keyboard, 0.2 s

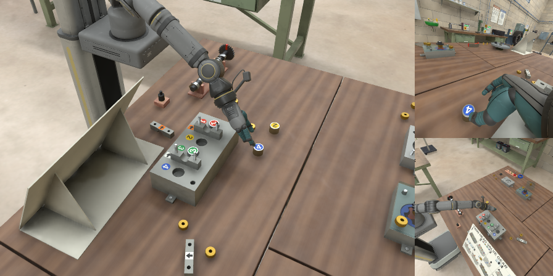R 130 714 730, 56 83 1, 1 0 -100, 28, tips 13 11 104, 13 68 105, 5 37 62. Base. Camera 1635, 0 70 71, 100 0 0

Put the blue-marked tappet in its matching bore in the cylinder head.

> d1 f3 w1 q1
